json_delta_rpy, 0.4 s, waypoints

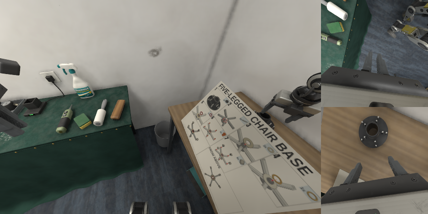R 426 -512 162, 19 -16 -97, -63 -78 0, 76. L 269 360 301, 0 -1 -100, -89 -46 1, 14. Base. Head 0 46. Camera 122 0 530, 69 0 -72, 0 -100 0

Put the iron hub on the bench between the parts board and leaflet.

{"right": {"position": {"x": -2.0, "y": -0.9, "z": 0.5}, "rotation": {"roll": 0.0, "pitch": -0.2, "yaw": 0.0}}, "left": {"position": {"x": -0.6, "y": 0.2, "z": 0.1}, "rotation": {"roll": 0.0, "pitch": -0.1, "yaw": 0.0}}, "base": {"forward": 24.1, "left": 0.1, "turn_left": 1.1}}
